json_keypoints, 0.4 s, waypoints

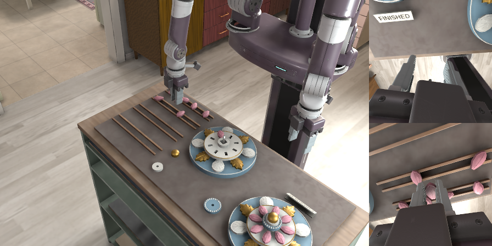R 376 -228 947, -1 -1 -100, -11 -99 1, 21. L 316 284 1034, 0 0 -100, -27 -96 0, 54. Base. Camera 1132 648 1834, -51 -56 -66, -74 67 0
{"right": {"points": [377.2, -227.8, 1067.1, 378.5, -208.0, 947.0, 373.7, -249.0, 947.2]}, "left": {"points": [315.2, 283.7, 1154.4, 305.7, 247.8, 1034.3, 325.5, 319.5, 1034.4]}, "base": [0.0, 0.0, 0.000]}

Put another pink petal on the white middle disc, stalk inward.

{"right": {"points": [420.3, -92.1, 1093.8, 425.6, -75.4, 973.7, 412.1, -109.3, 974.0]}, "left": {"points": [315.6, 284.6, 1154.1, 306.0, 248.5, 1034.1, 325.9, 320.2, 1034.1]}, "base": [-0.2, 0.1, 0.000]}
